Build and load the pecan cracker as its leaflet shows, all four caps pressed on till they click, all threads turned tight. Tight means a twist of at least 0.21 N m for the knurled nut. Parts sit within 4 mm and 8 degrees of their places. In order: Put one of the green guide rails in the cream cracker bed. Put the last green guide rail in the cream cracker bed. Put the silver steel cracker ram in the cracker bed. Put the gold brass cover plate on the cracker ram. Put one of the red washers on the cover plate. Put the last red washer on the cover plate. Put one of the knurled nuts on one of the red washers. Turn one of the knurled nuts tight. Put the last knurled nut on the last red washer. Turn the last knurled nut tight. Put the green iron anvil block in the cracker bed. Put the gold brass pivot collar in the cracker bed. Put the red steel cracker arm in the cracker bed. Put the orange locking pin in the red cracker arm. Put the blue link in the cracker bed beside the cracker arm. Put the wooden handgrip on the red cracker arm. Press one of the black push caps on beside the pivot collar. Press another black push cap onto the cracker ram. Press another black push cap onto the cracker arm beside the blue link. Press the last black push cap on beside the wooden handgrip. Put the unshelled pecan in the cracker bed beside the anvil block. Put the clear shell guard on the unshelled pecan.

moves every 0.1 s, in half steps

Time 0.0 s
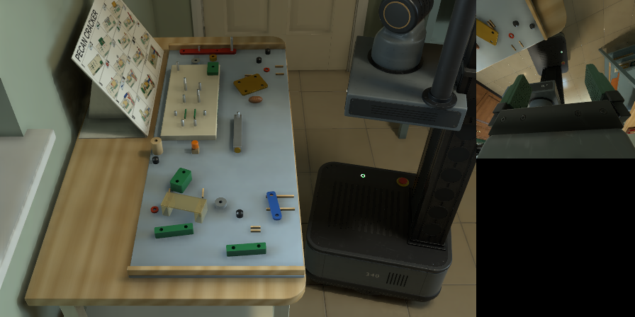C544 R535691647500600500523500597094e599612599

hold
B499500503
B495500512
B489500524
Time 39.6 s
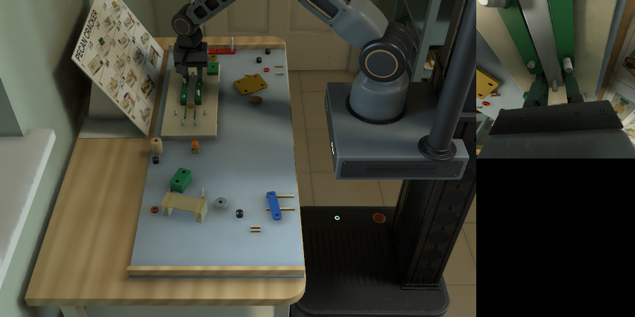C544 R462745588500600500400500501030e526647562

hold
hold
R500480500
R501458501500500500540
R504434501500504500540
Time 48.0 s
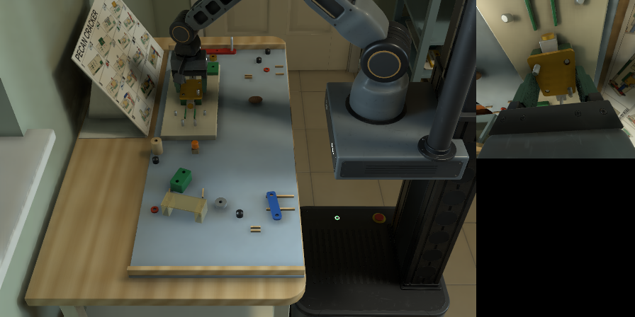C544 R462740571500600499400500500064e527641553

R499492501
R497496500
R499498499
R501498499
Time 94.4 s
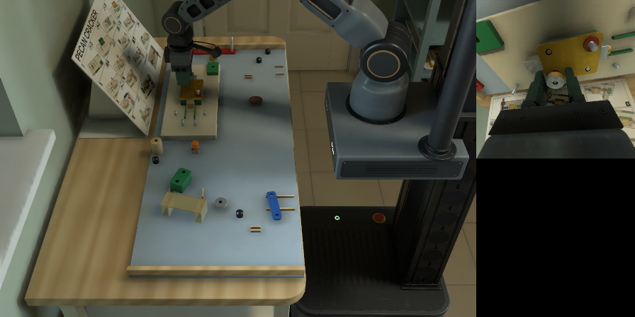C544 R457737578500600500497500400035e526644556

hold
hold
R500500500500476500500
R500500500500434500500
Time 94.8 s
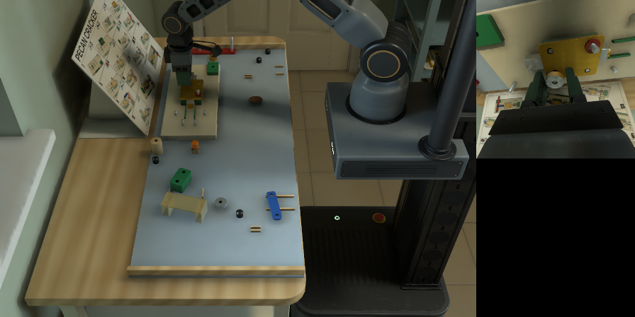C544 R457737578500600500509500400035e526644556

R500500500500404500500
R500500500499392501500
R500500500499392501500
R501500501500392500500
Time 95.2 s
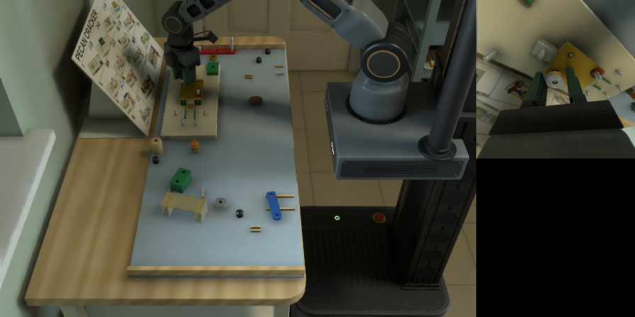C544 R457737578499600500576500435035e526644556

R501500501500392500500
R500500500500392500500
R500500500500392500500
R500500500500392500500
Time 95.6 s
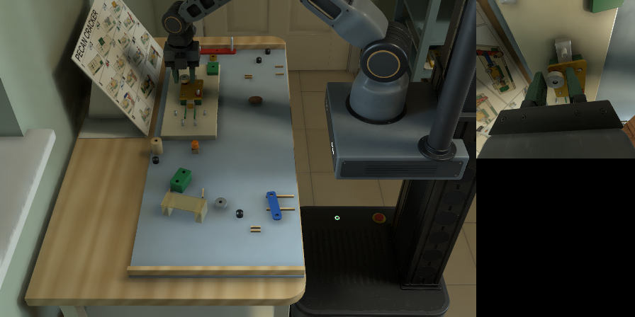C544 R457737578500600500600500508035e526644556

R500500500500392500500
R500500500500392500500
R500500500500392500500
R500500500500392500500
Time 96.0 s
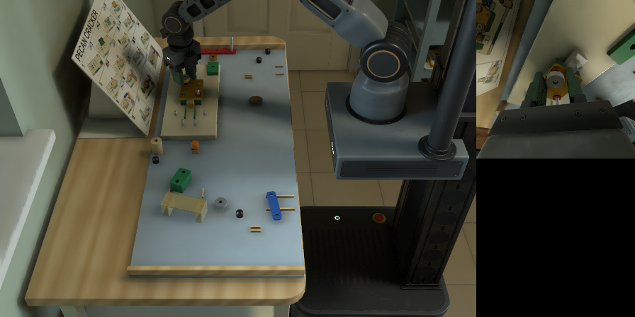C544 R457737578500600500565500576035e526644556

R500500500500392500500
R500500500500392500500
R500500500500392500500
R500500500500392500500
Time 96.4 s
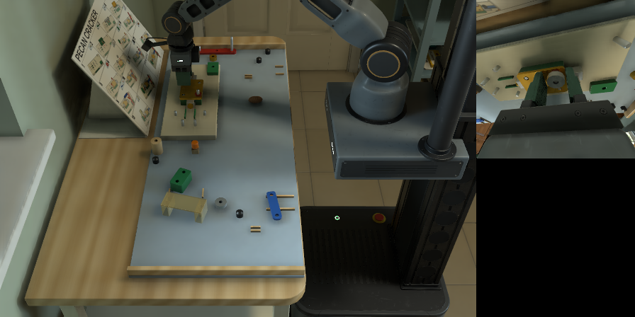C544 R457737578500600500492500600035e526644556

R500500500500392500500
R500500500500392500500
R500500500500394500500
R500500500500392500500
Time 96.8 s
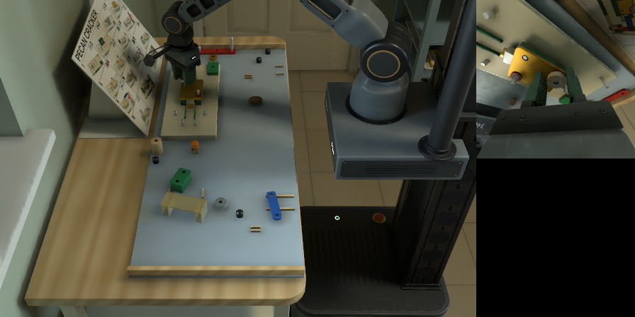C544 R457737578500600500424500565035e526644556

R500500500500392500500
R500500500500392500500
R500500500500392500500
R500500500499392501500
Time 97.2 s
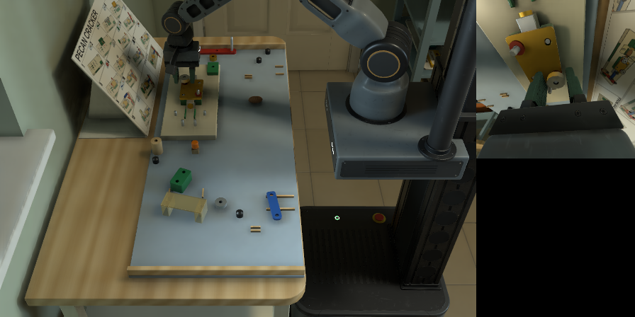C544 R457737578500600500400500492035e526644556

R500500500499392501500
R500498500500392500500
R500500500500416500465
R500502500500456500500
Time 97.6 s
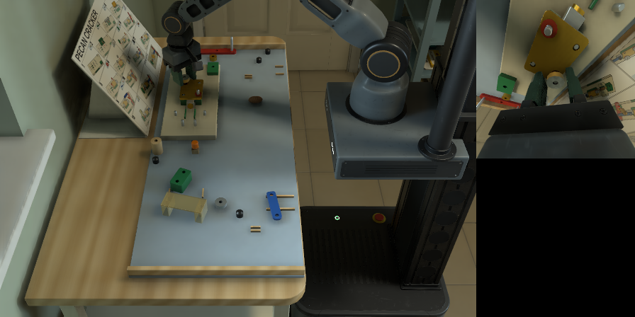C544 R457737578500600500427500432035e526644556

hold
hold
hold
hold
hold
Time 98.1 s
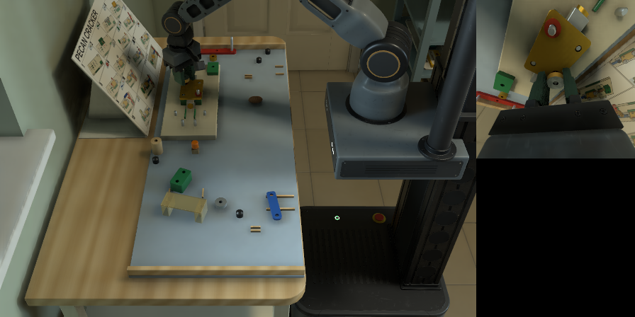C544 R457738578500600500428500431026e526644556

R500500500500544500500
R500500500500588500500
R500500500500608500500
R500500500500608500500
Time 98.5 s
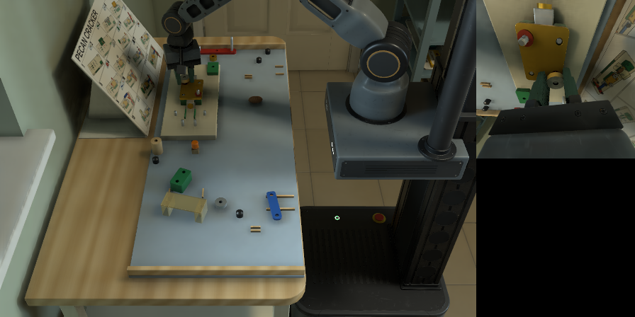C544 R457738578500600500401500483026e526644556

R500500500500608500500
R500500500501608499500
R500500500501608499500
R500500500500608500500
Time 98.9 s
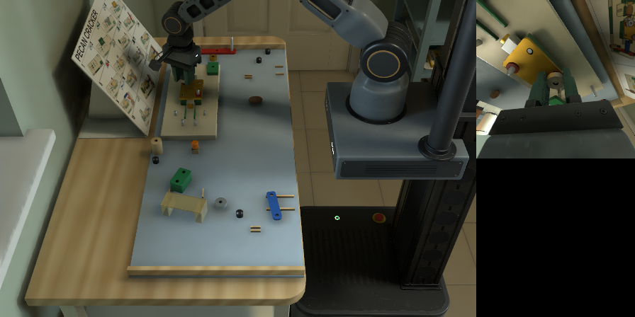C544 R457738578500600500419500558026e526644556

R500500500500608500500
R501500501499608499500
R503500500499608499500
R503500500499610499500
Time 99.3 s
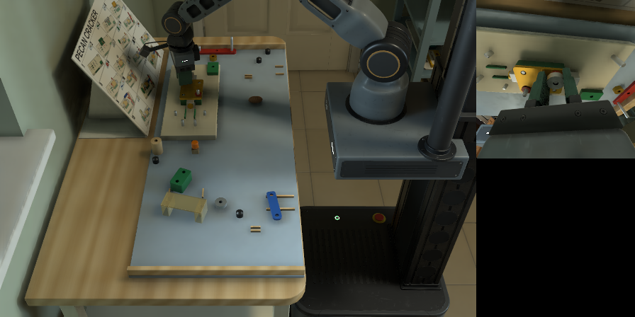C544 R457738578499600500483500599026e526644556

R501500499499608499500
R501498499499608499500
R501498499499608499500
R501498499499608499500
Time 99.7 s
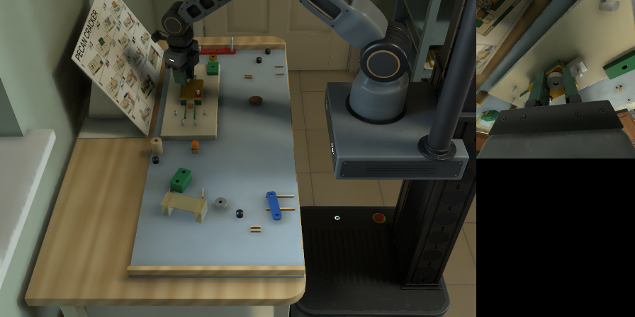C544 R457738578500600500558500582026e526644556

R501498499499608499500
R501498499499608499500
R501498499499610499500
R501498499499610499500
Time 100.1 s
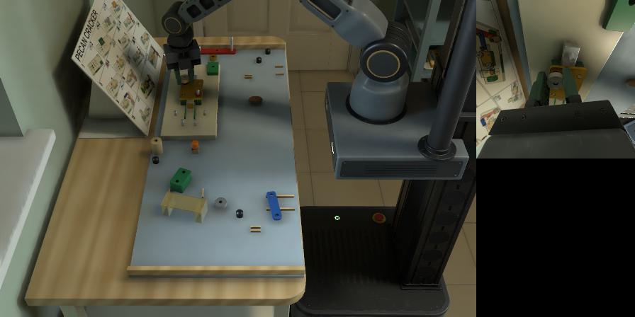C544 R457738578500600500599500516026e526644556

R501498499499608499500
R501498499499608499500
R501498499500608500500
R500498497500608500500
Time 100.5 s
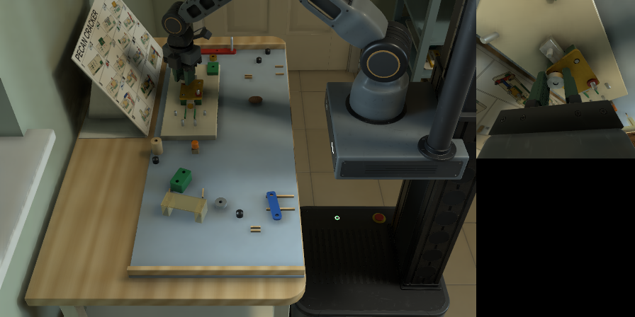C544 R457738578500600500582500442026e526644556

R500498497500610500500
R499498499500610500500
R499498499500608500500
R499498499500600500500
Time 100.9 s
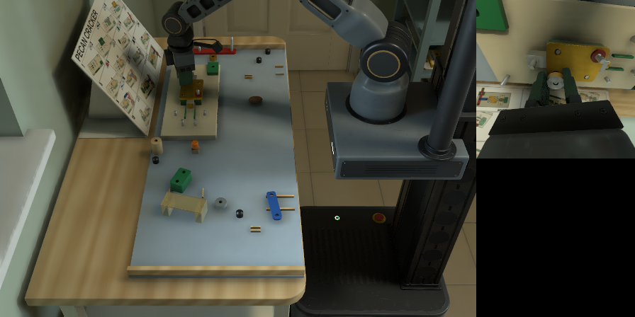C544 R457738578500600500516500401026e525644556

R499498499500564500500
R499498499500524500500
hold
hold
R499498499500500500510
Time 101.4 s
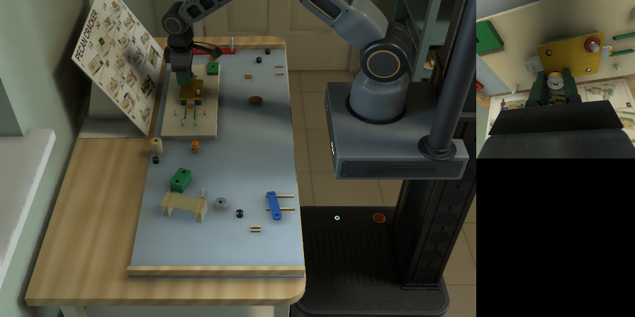C544 R457738578500600500497500400026e525644556

R499498499500500500509
hold
R500498500
R501500501500490500500
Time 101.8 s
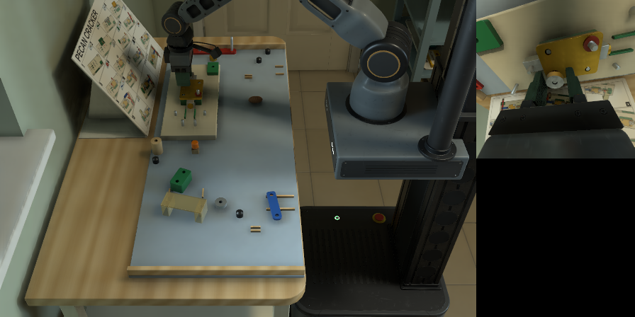C544 R457738578500600500497500400035e526644556

R501500501500454500500
R500500500500416500500
R500500500500396500500
R500500500500392500500
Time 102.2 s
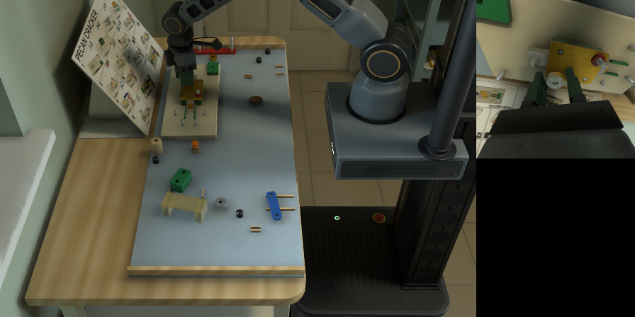C544 R457738578500600500546500411035e526644556

R500500500499392499500
R500500500499392499500
R500500500499392501500
R500500500499394501500
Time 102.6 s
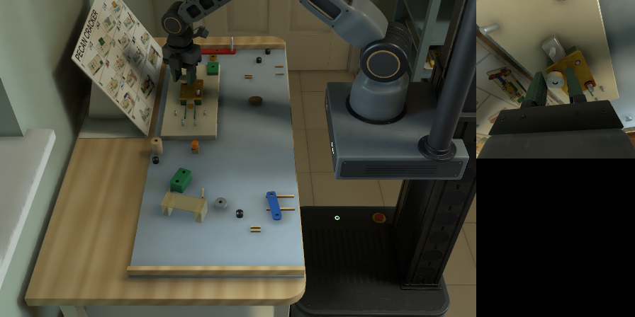C544 R457738578500600500595500470035e526644556

R500500500500394500500
R500500500500392500500
R500500500500390500500
R500500500500392500500
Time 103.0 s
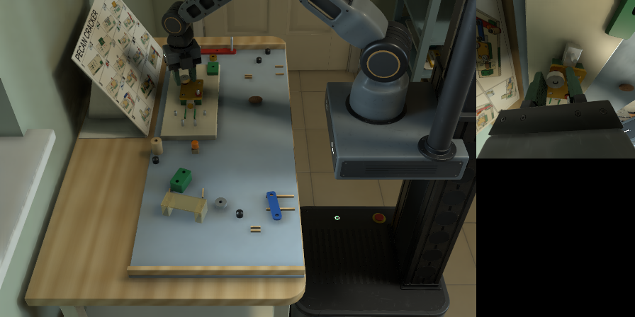C544 R457738578500600500589500546035e526644556

R500500500500392500500
R500500500500392500500
R500498500500392500500
R500500500500392500500
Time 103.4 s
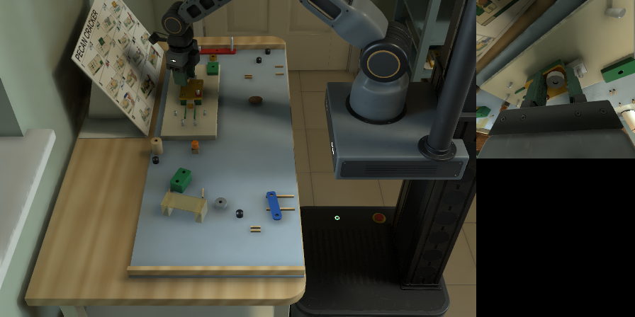C544 R457738578500600500531500595035e526644556

R500500500500392500500
R500500500500392500500
R500500500500392500500
R500500500500400500465
